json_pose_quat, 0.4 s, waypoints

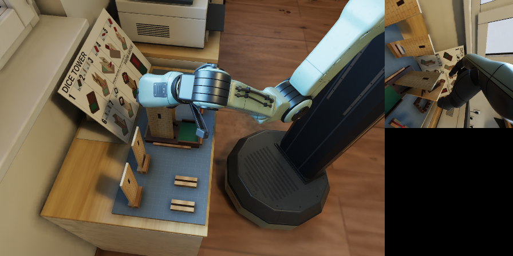R 593 -160 978, -30 -59 -75, 89 -45 -1, 52, tips 20 7 149, 20 104 150, 8 53 89, -13 48 79. Base. Camera 735 295 1527, -26 -49 -83, -90 44 3
{"arm": {"position": [0.593, -0.160, 0.978], "rotation": [0.183, 0.797, 0.490, -0.303], "gripper": 0.052, "thumb": [0.020, 0.007, 0.149], "index": [0.020, 0.104, 0.150], "middle": [0.008, 0.053, 0.089], "ring": [-0.013, 0.048, 0.079]}, "base": [0.000, 0.000, 0.000]}

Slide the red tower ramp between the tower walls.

{"arm": {"position": [0.516, -0.189, 0.971], "rotation": [0.169, 0.714, 0.651, -0.194], "gripper": 0.045, "thumb": [0.020, 0.011, 0.149], "index": [0.020, 0.097, 0.150], "middle": [0.008, 0.052, 0.090], "ring": [-0.013, 0.048, 0.080]}}
